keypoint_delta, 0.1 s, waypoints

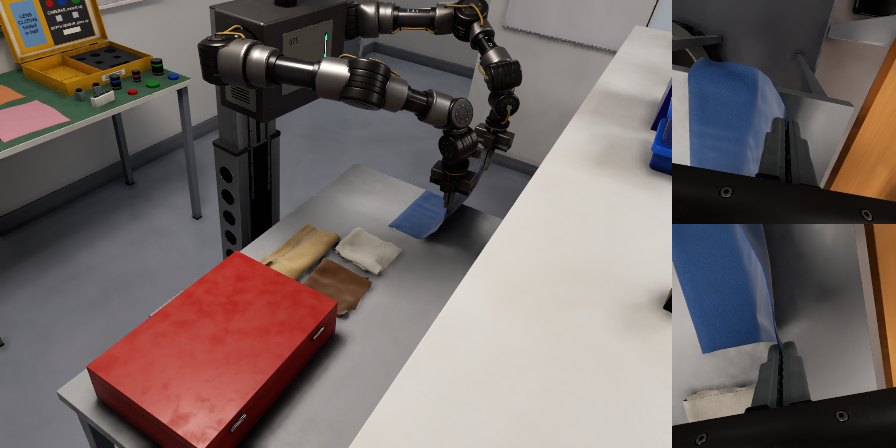R 366 789 1167, 12 98 17, 83 0 -56, 2. L 517 789 1391, -3 100 -4, 83 0 -56, 2. Base. Camera 941, 4 60 80, 100 -7 0

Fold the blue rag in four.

R482500510501500497494500501 L481500510500500499500500499 B500500500
